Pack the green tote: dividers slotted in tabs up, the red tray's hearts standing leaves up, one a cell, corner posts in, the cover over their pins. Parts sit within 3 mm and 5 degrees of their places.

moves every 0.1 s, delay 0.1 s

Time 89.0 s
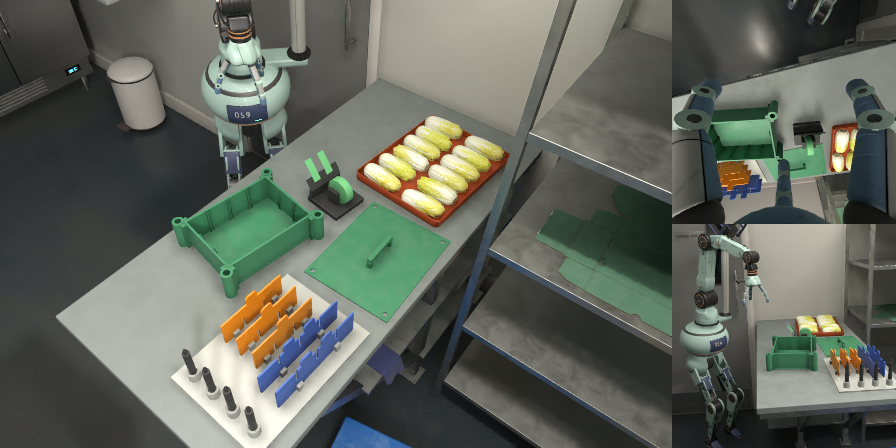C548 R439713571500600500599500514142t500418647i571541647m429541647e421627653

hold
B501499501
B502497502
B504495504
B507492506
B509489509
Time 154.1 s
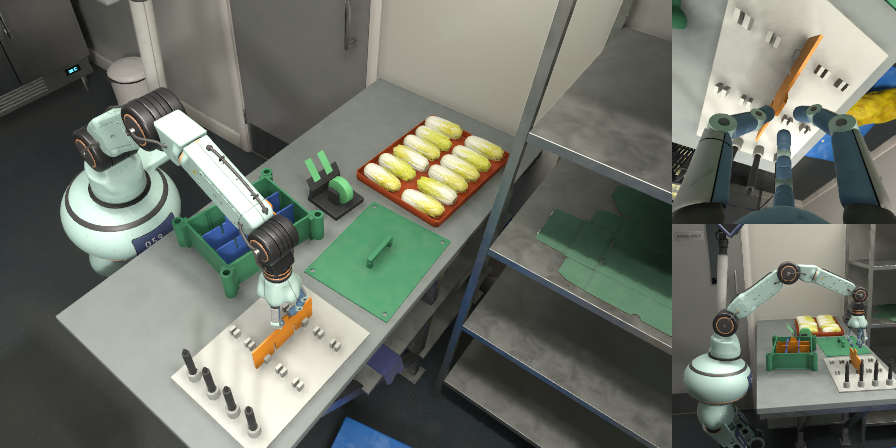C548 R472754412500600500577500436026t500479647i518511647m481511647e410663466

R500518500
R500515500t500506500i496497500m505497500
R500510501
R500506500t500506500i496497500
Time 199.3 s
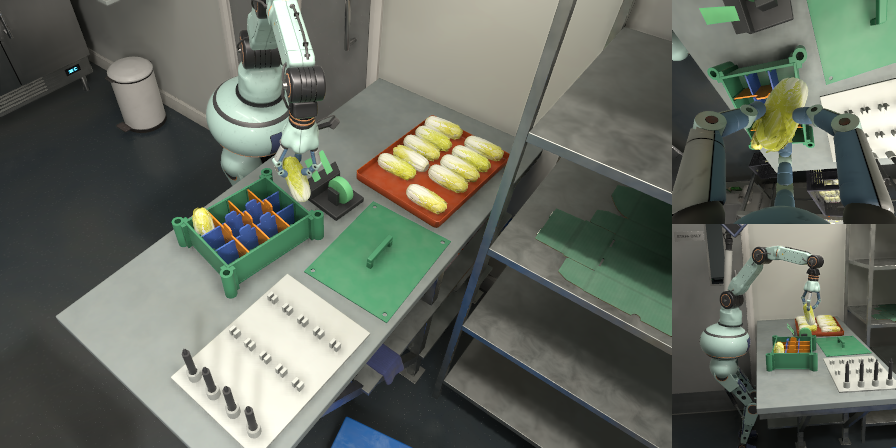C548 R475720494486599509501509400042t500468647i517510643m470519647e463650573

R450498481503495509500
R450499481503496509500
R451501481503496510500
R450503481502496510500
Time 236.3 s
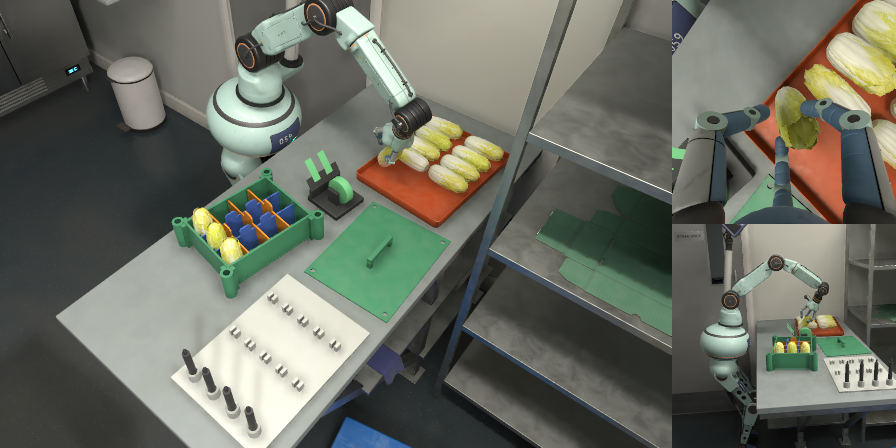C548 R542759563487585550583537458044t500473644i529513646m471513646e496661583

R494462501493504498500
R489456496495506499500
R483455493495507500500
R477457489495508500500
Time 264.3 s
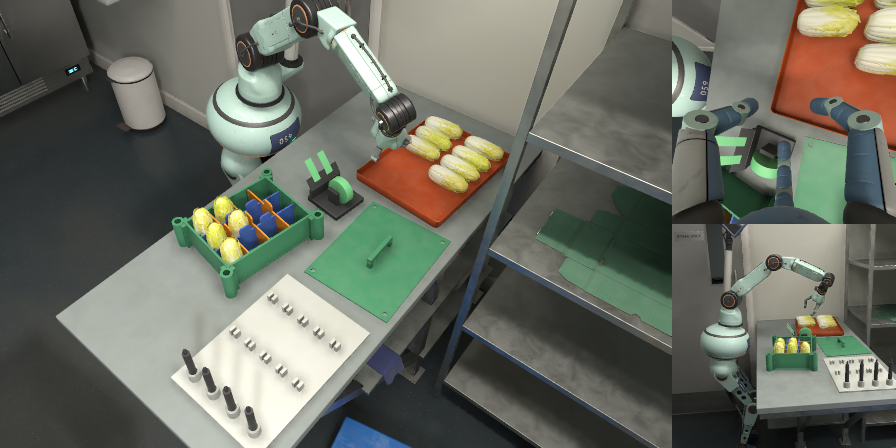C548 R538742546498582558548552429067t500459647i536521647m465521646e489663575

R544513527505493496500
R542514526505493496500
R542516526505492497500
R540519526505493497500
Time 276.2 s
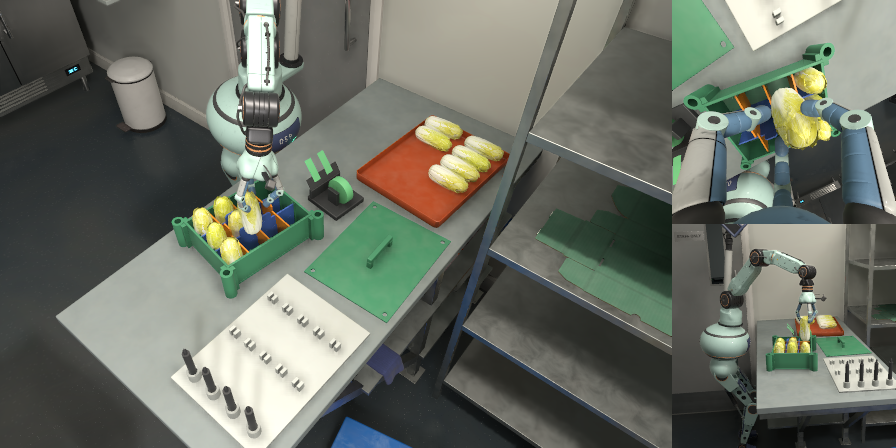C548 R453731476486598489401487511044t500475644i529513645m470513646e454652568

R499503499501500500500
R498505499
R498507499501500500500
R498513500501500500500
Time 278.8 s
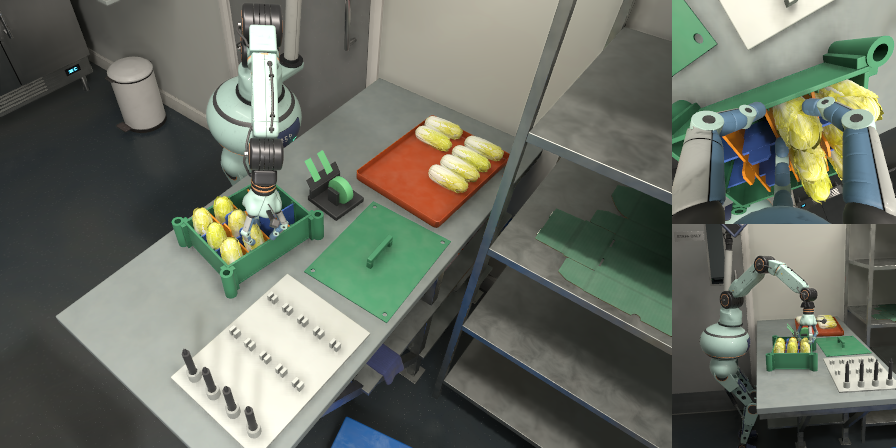C548 R453761476486599492401487510053t500466646i531515646m469515646e455662560

Ri501503501m499502501
hold
Rm501499500
R500500500i499499500
R500499500
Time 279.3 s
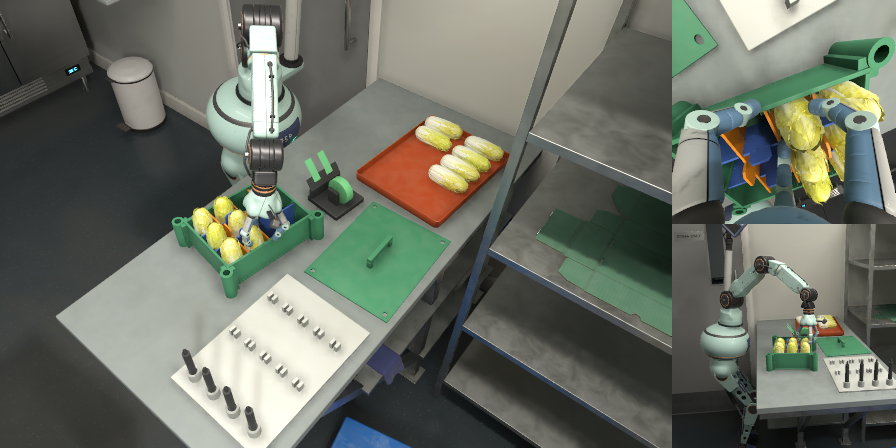C548 R453761476486599492401487510061t500462646i534520647m467519647e455662559

R500495500
R501488501
R503479502500499500500
R507472503500497499500t500497501i503501500m497501500
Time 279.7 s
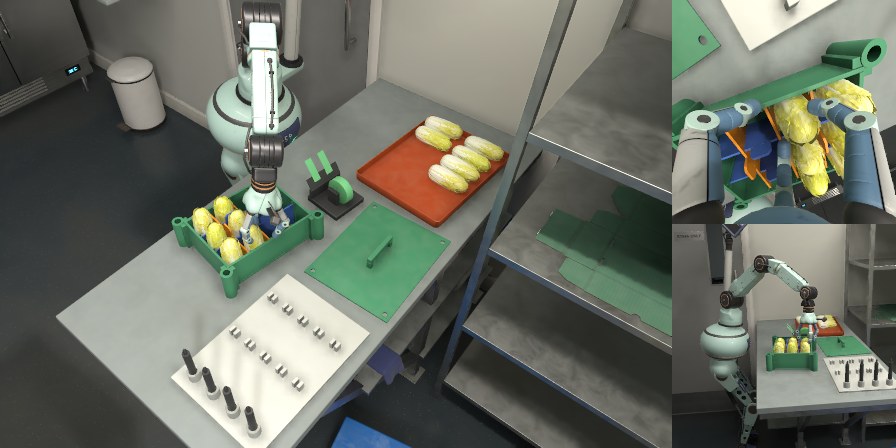C548 R453757476486599491401487510060t500462646i533519647m467519647e455661560

R518472507500494498500
R529476512500491497500
R539484516500489496500
R544490517500488496500
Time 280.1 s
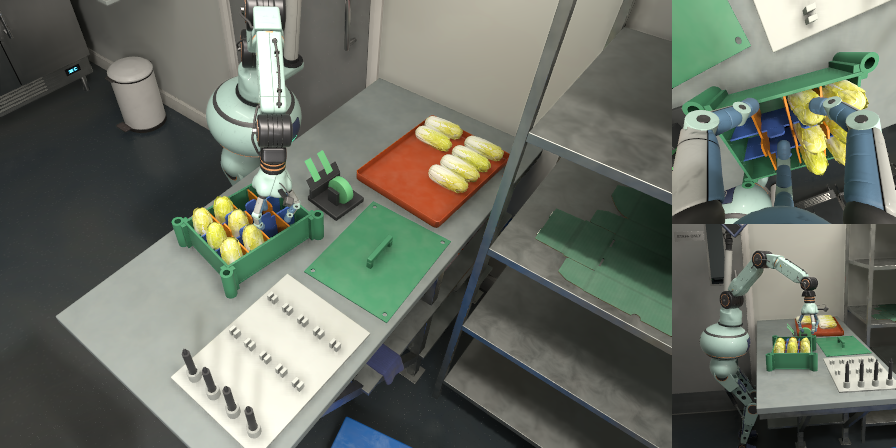C548 R461747479490599490401490502065t500460647i535520647m465520647e457655566

R547494519501487496500
R547496519501487496500
R547497519500487495500
R547499519500487495500
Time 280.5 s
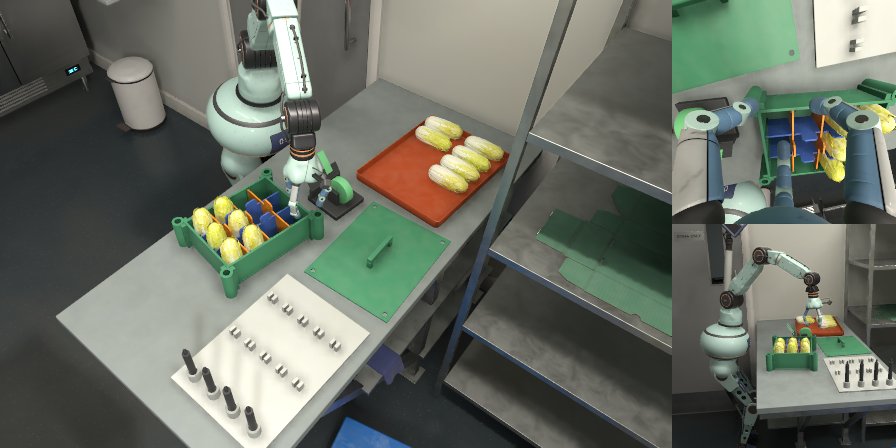C548 R483744488498599489402496481066t500459647i536520647m464520647e463650573

R548500519500487495500
R549501520500487495500
R549502520500486495500
R549502520500486495500
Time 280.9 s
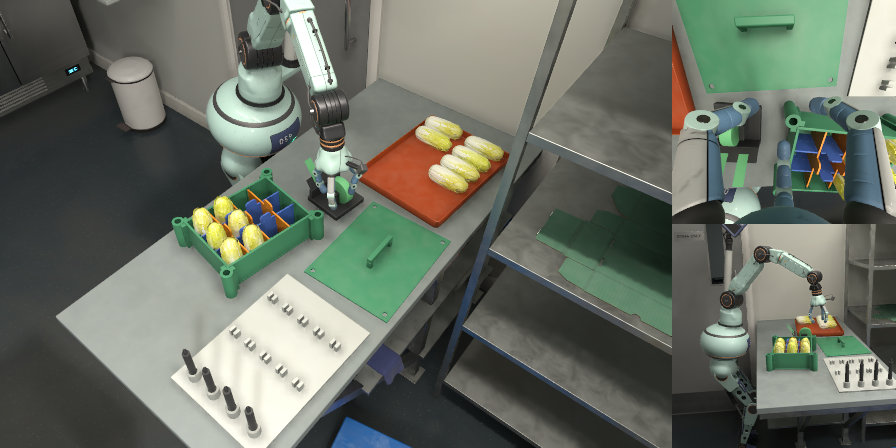C548 R505744496508599489408503462066t500459647i536520647m464520647e469648577

R547503519500487495500
R548503519500487495500
R548504519500487495500
R547505519500487495500
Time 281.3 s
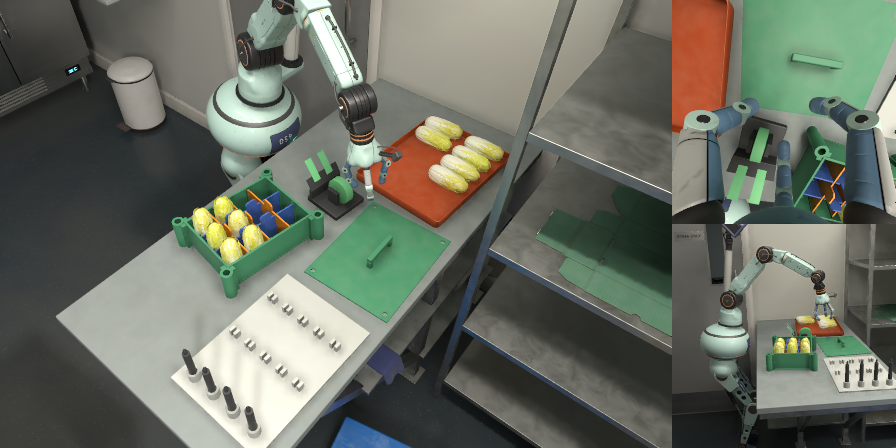C548 R526745505516598491418508444066t500459647i536520647m464520647e475649580

R548506520501486495500
R546506519501487496500
R546506519500487495500
R546507519500487495500
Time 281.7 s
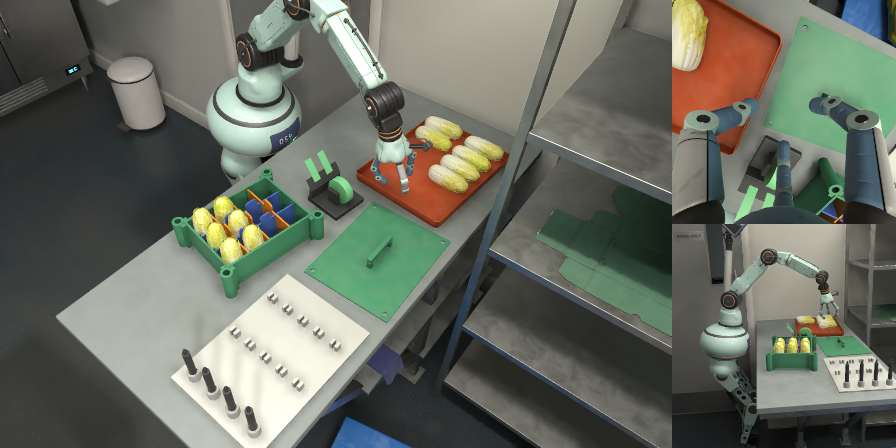C548 R546747513523597496431513429066t500459647i536520647m464520647e483653580

R547508519500487495500
R548510520500487495500
R547511520500487495500
R547512520500486495500
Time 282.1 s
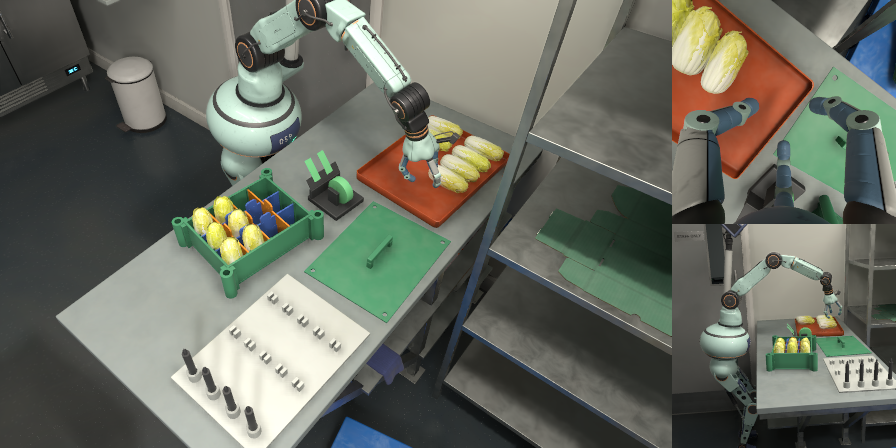C548 R567751522530595501448518417066t500459647i536520647m464520647e491659581

R546514520500486495500
R545517520499487495500
R542521519500487495500
R536525518500488495500
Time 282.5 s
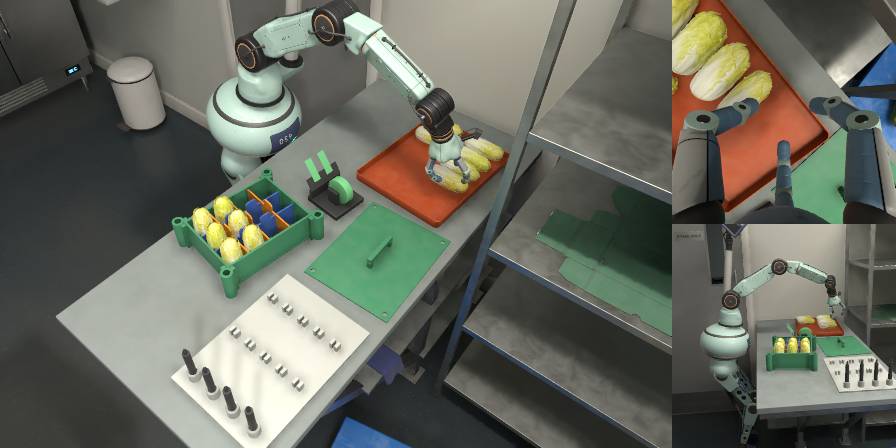C548 R587758531535593507467520408066t500459647i536520647m464520647e501669580

R526526514500491496500
R516524510500493497500
R508517507500496498500
R502509503
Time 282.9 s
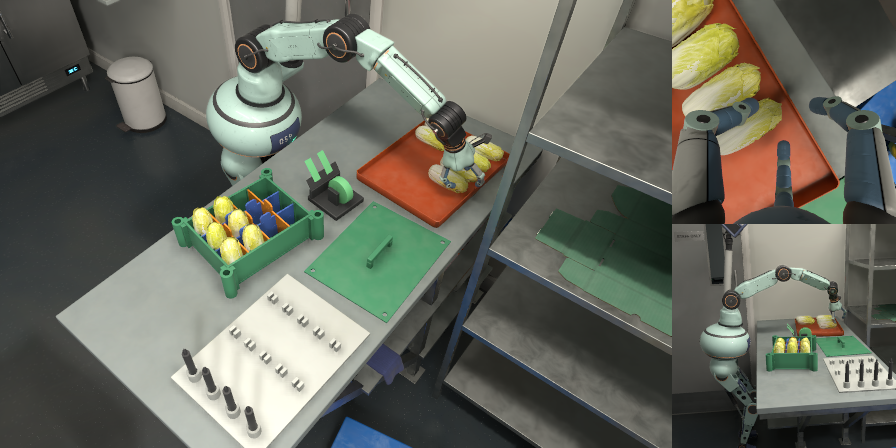C548 R597768537538592513480521404066t500459647i536520647m464520647e509681580

hold
hold
hold
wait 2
R500504501
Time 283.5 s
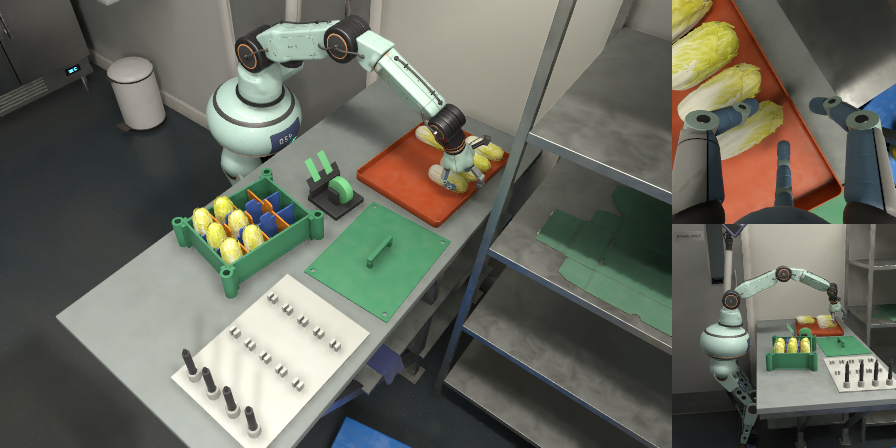C548 R597770538538591513481521404066t500459647i536520647m464520647e509681580

R500508502
R500514504500501500500
R500517505
R500517505
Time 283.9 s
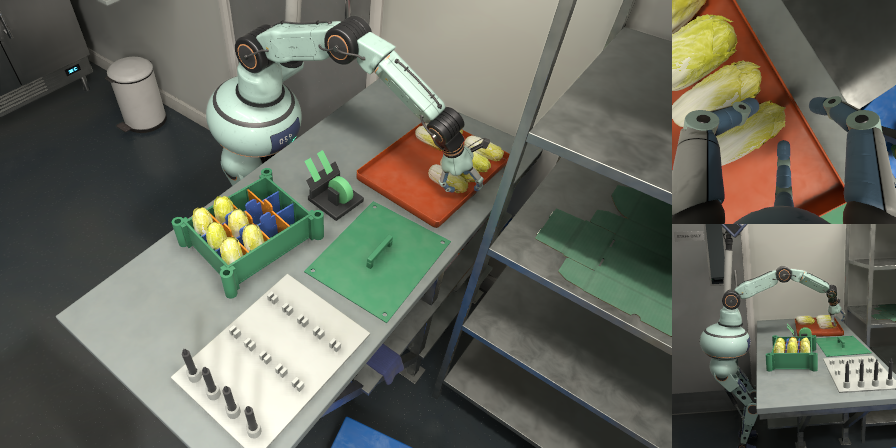C548 R597773538539591512480521404066t500459647i536520647m464520647e510682580

R501514504t500507500i494497500m506497500
R501509503t500513500i489494500m511494500
R501505503i489494500m511494500
R501502502t500503499i497498499m504498499
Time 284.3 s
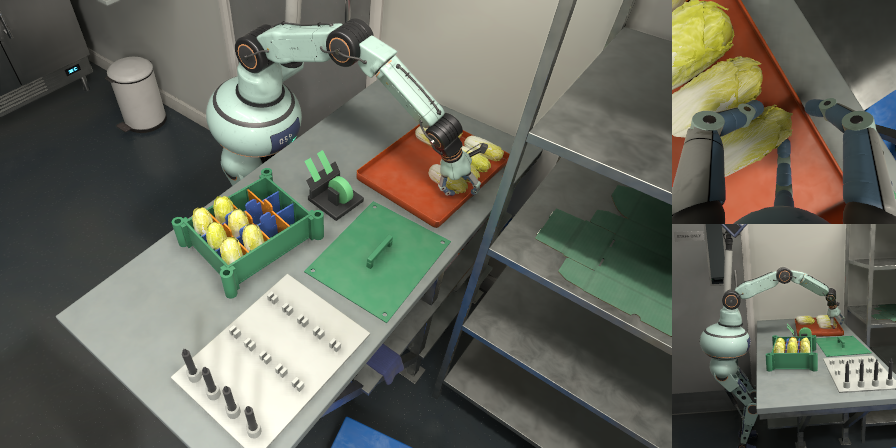C548 R598779540539591512480521404053t500466648i529517647m469519647e511684580

R501501502t500502498i499500499m503496498
Ri501501499m502494498
R501501501
hold
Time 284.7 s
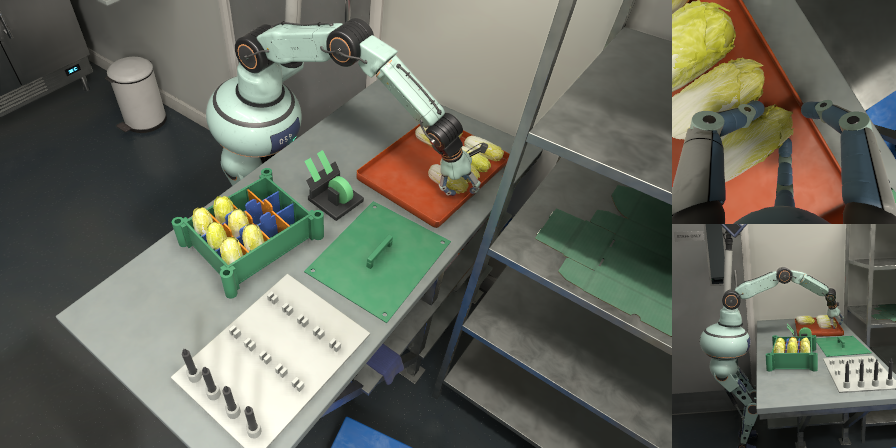C548 R598779541539591512480521404051t500466647i527516646m470519647e511684580

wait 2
R500500500
R499498501499500502500
R497494501498500505500
R496490502497500507500
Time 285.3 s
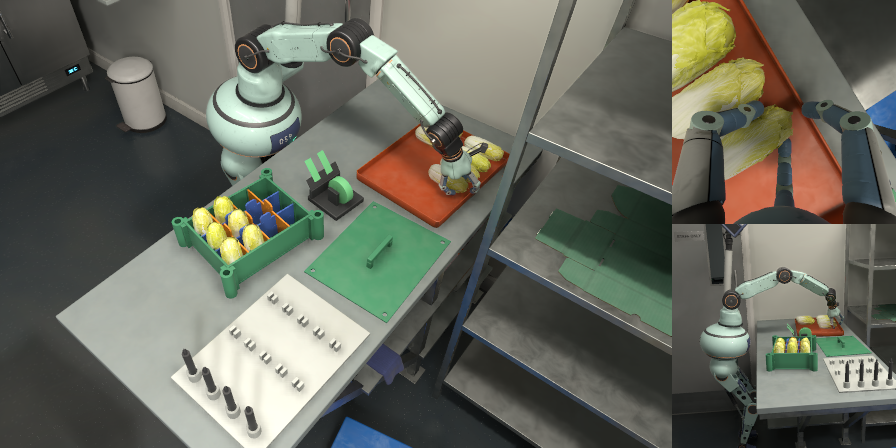C548 R598779541538592512480521404052t500465647i528516646m470518647e511684580

R495487502496500509500
R494485505496499513500
R494484507497499515500
R494483510498499517500
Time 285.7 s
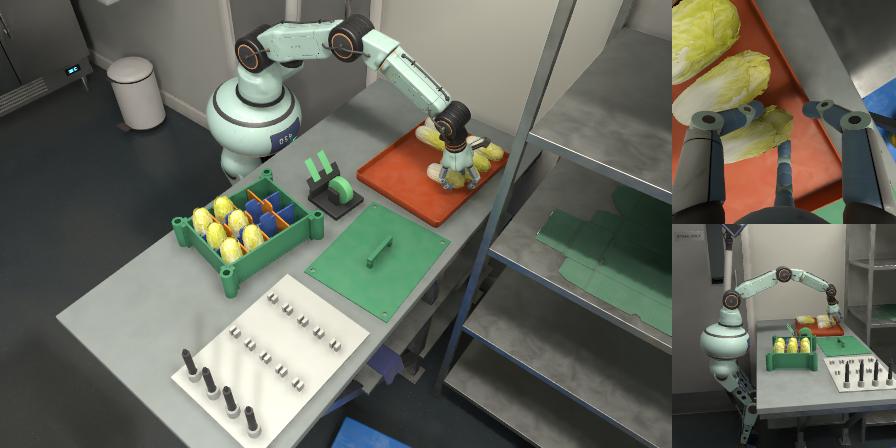C548 R595774542524597507478513403052t500465647i528516646m470518647e513683583

R494483513498498517500
R492485515500498516500
R489485517503498515500
R485487517506499514500
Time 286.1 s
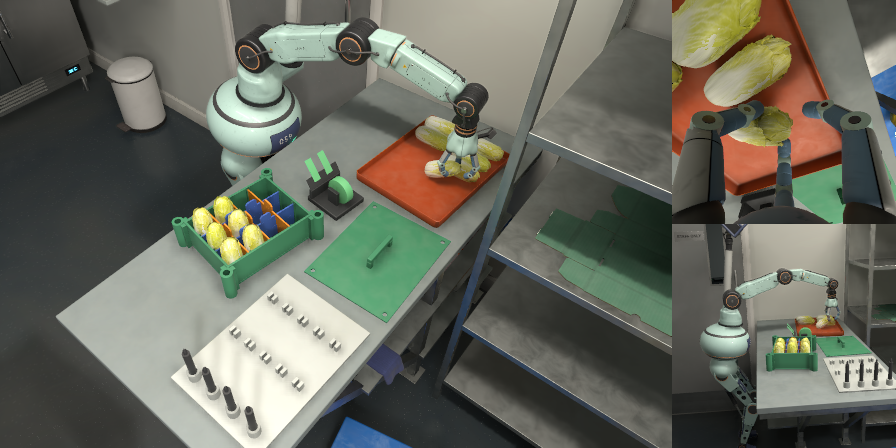C548 R592767547501600505478505402052t500465647i528516646m469518647e517688587

R483489516508500512500
R485492513508500509500
R488495510506500506500
R494498506503500503500
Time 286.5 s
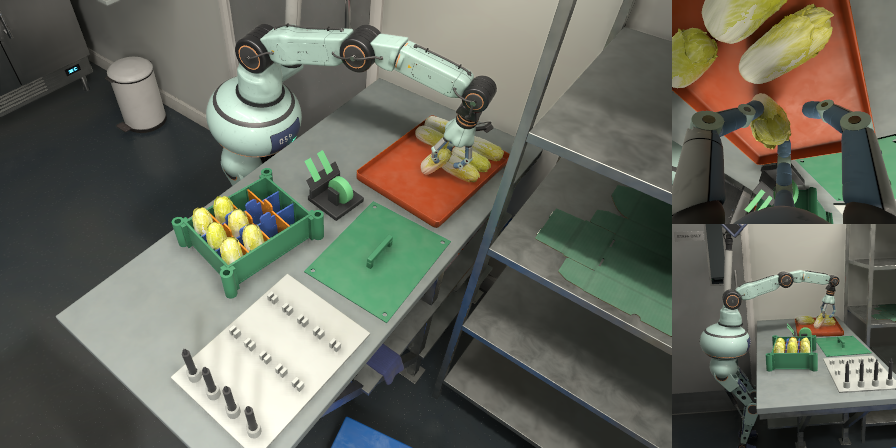C548 R585762554484598515478511403052t500466647i528516646m469518647e520693588

hold
R500500501501500501500
R500500500
hold
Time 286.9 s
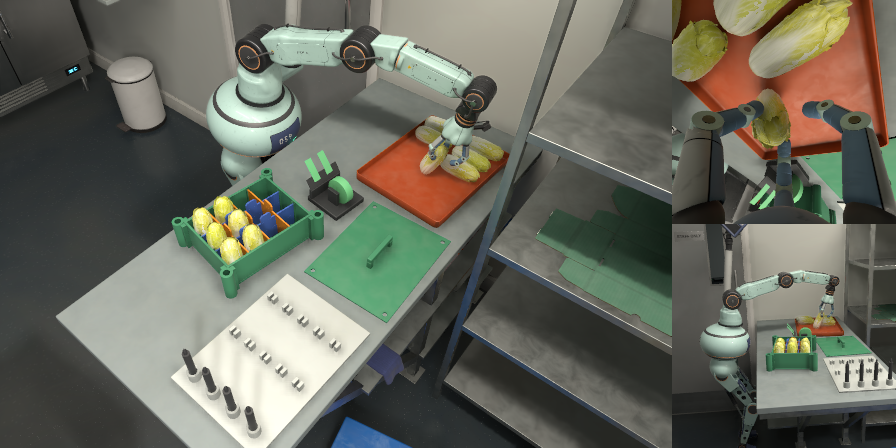C548 R583761556481597517478513403052t500466647i528516646m469518647e520694587

hold
hold
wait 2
R499501500
hold
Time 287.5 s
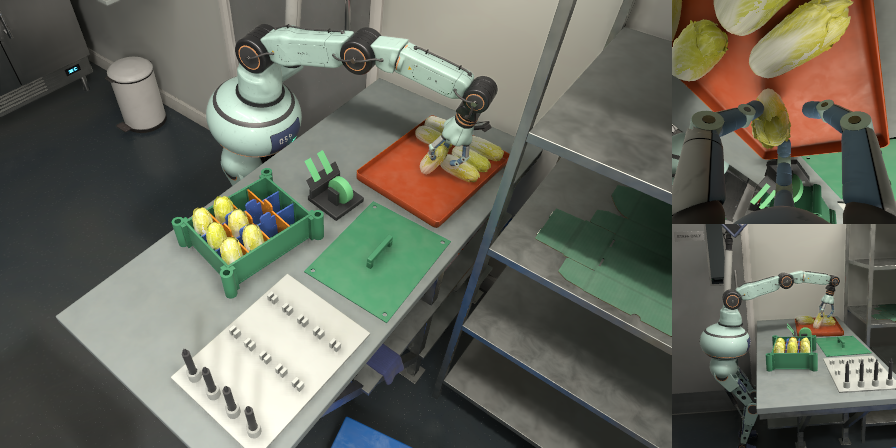C548 R583762556480596518478513403052t500466647i528516646m469518647e520694587

R500500500
hold
hold
R499499501498500498500t500506498i495497498m506493497
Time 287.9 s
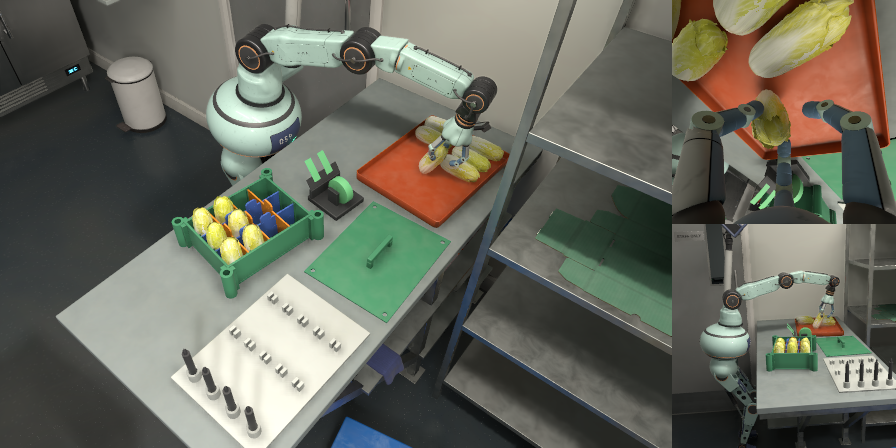C548 R583762556480596518478513403052t500466647i528516646m469518647e520694587

R497497503497500496500t500508497i492496497m509491496
R493495507494500493500t500508498
R490493509492500491500t500510498i494497499m510490497
R489487509492500491500m509490497
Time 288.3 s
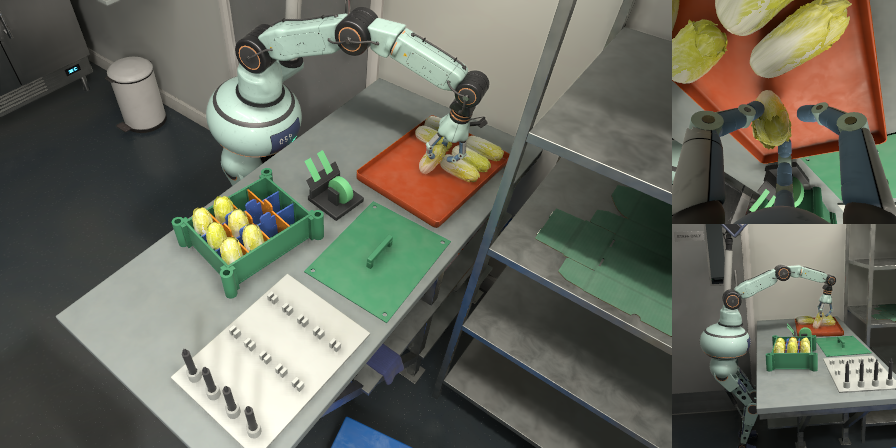C548 R581761557488599511478508403046t500466646i521513643m471518646e516681590

R490480506493500493500
R489470502495502495500
R486462498497503498500
R479459493498504499500m508488496
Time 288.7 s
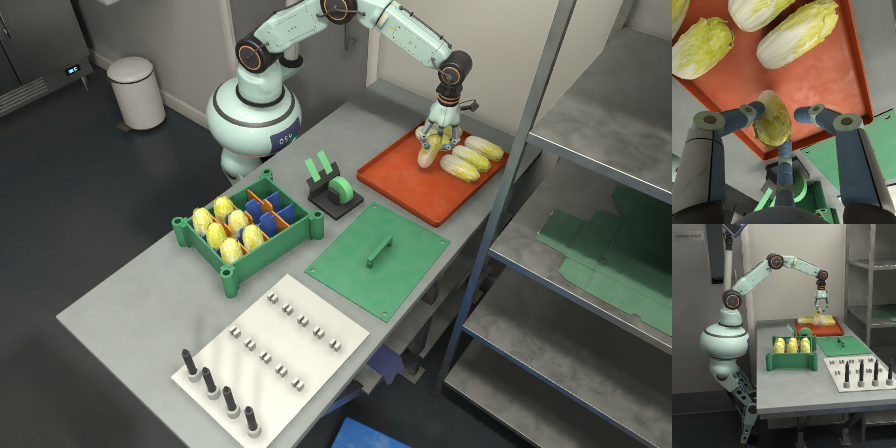C548 R577751559498600502477501403043t500467647i519511644m471518646e506662596

R472460490498504499500
R465464488499504500500
R461467486499505500500
R458472484498505500500
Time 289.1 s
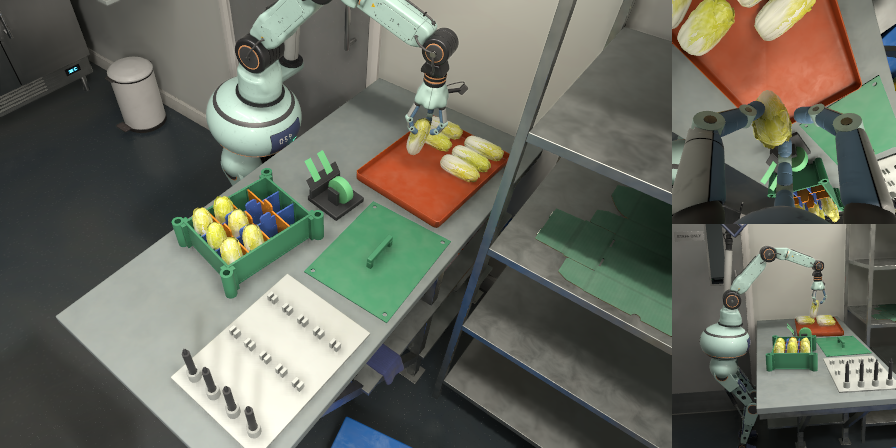C548 R564734554499600499471499404043t500467647i518511644m471518646e495650599

R456475484498504500500
R454478484498505500500
R454480484498505500500
R453482483499504500500
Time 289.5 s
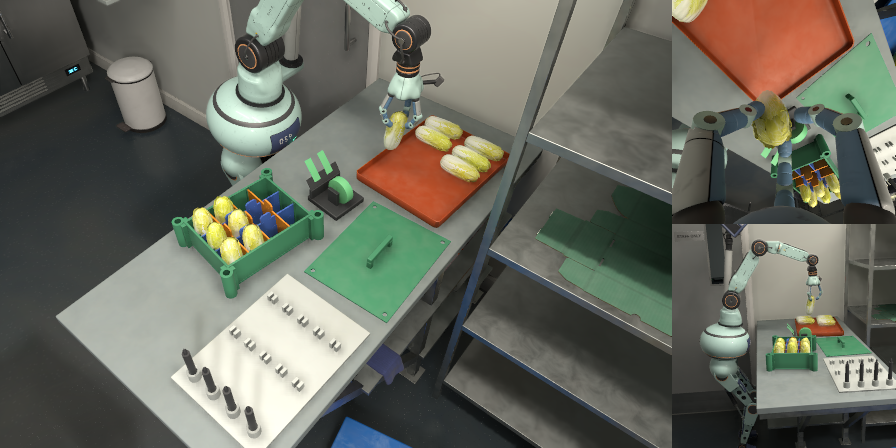C548 R545724547501600496464497407043t500467647i518511643m471518646e481639602

R453484483499504500500
R452486482498505500500
R452487483498505500500
R451488483498505500500
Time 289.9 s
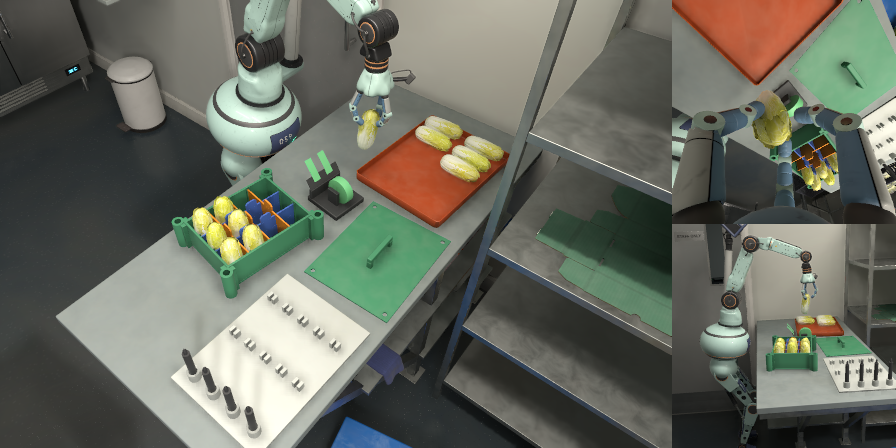C548 R524717540502600494458495409043t500467647i518511643m471518646e469633606

R450489482498505500500
R450490482498505500500m507488496
R451492482498504500500
R451493482498504500500
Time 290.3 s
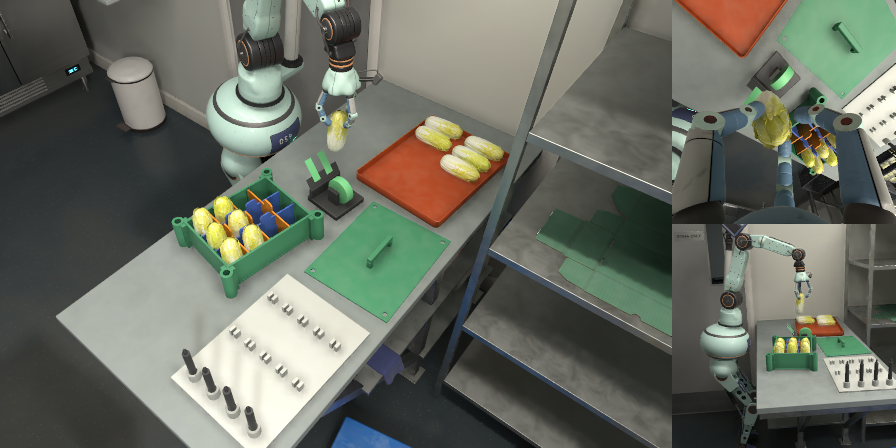C548 R505713533502600491452494412043t500467647i518511643m471518646e460630611

R450494482498505500500
R451495482498505500500
R451497482498505500500
R451499482498505500500
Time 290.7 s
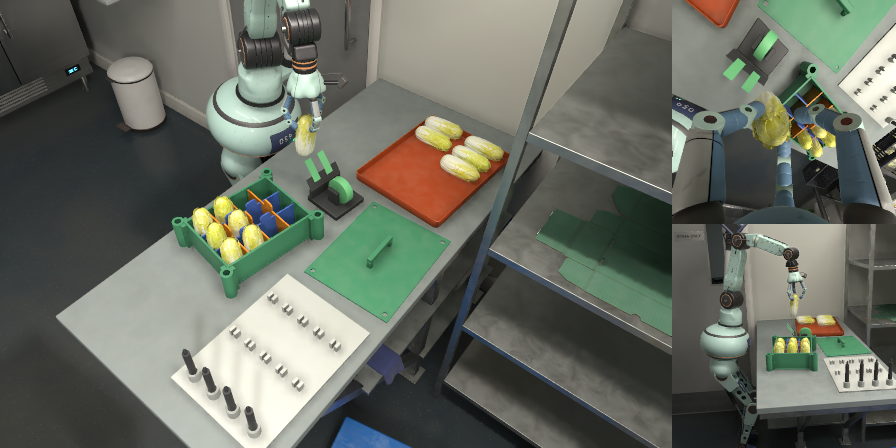C548 R481710524503599488446492417044t500467647i518511643m470517646e455628613

R450500482498504500500
R450502482498504500500
R451505483498505500500
R453509483498505500500
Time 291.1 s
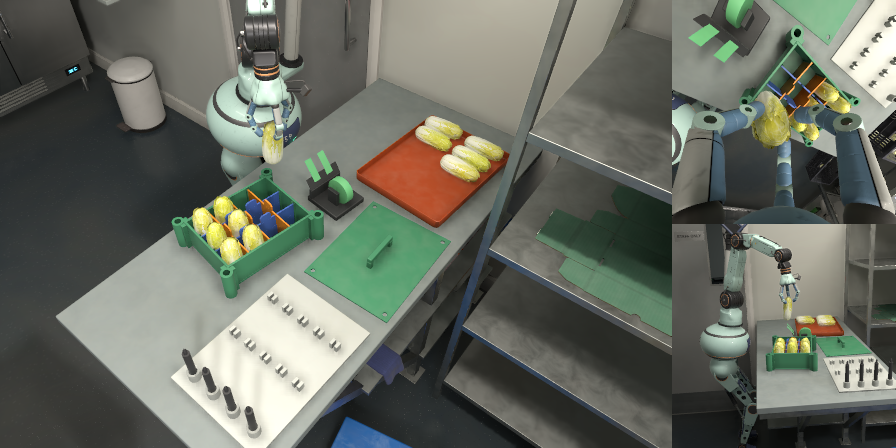C548 R460711516504599485440490421044t500467647i518511644m470517646e452628611

R455514484498504501500
R462522486498504500500
R471528489499504500500
R482530493499503500500
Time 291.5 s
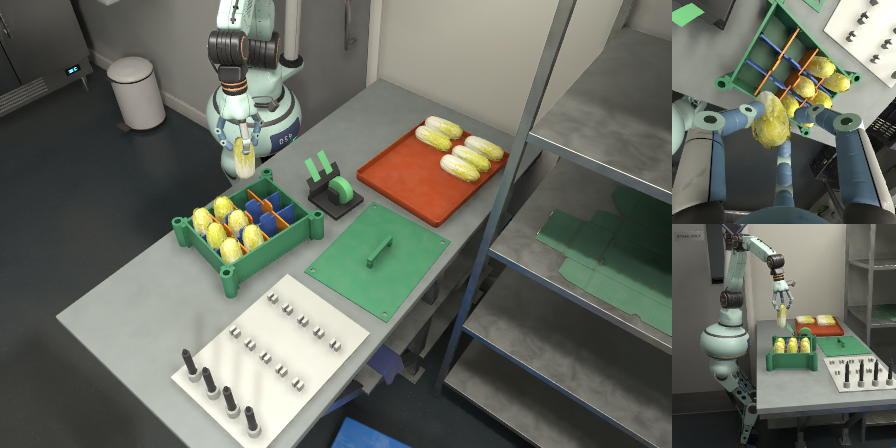C548 R442719510504598483435489425044t500467647i518511644m470517646e449630604

R492527497
R497519500
R499510500
R500504500
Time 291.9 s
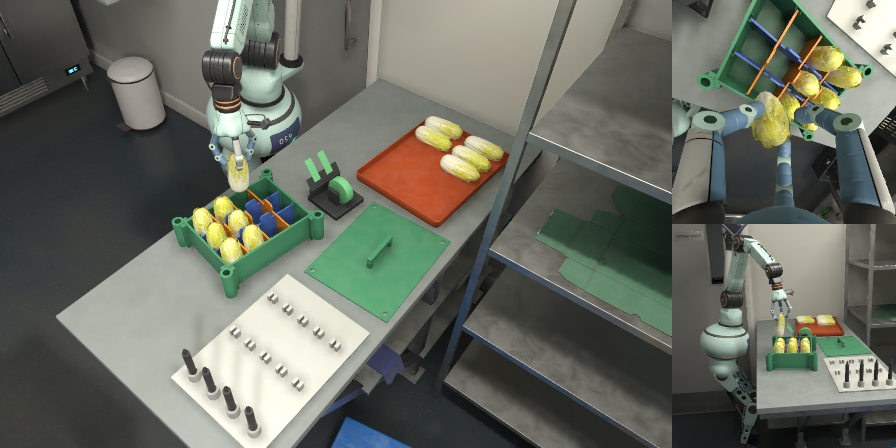C548 R438728508503598482433489426044t500467647i518511644m470517646e448632599

hold
hold
hold
hold
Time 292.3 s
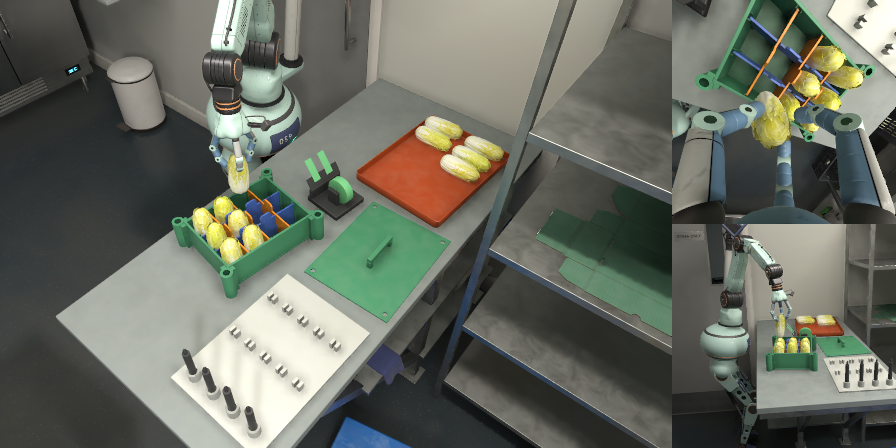C548 R438729508503598482433489426044t500467647i518511644m470517646e448632598

hold
R501501501499500500500
R501503501498500499500
R501507501497500498500
R501511502497500497500
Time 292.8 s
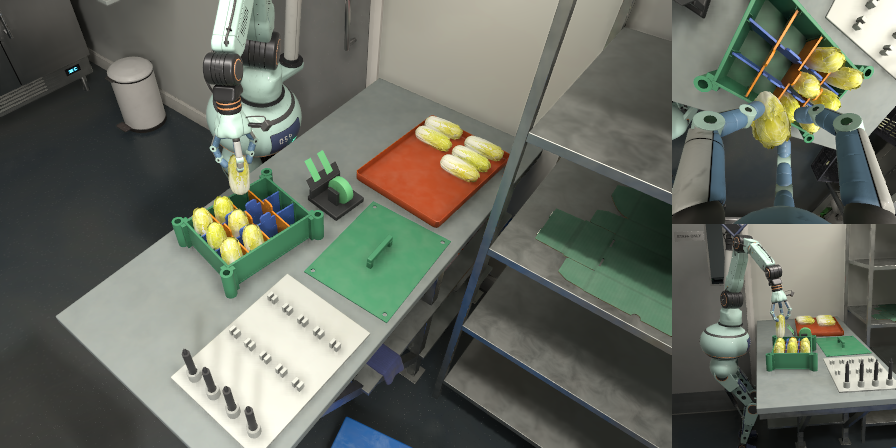C548 R439730509504598480433488426044t500467647i518511644m470517646e448632599

R500518502498500498500
R500526501499500499500
R501531500
R500533500
